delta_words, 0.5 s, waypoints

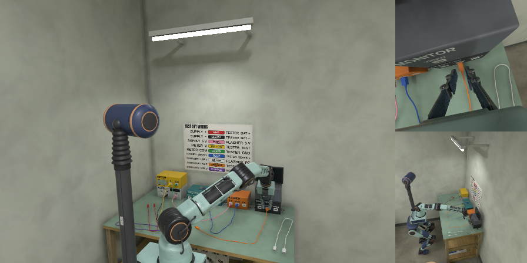R 411 702 1440, 14 93 35, 93 0 -36, 25. Base. Camera 1510, 0 15 99, 100 3 0

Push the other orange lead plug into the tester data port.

R left 107 up 27 near 46 ccw 13 B500500500
